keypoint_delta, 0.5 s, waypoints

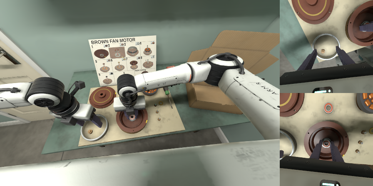R -43 492 199, 0 100 0, 100 0 10, 33. L -236 451 144, 0 100 0, 100 0 -8, 80. Base. Camera 531, 0 81 59, 100 0 0

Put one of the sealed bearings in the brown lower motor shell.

R500502500487500499511500501 L501501501500501501499499499 B500500500
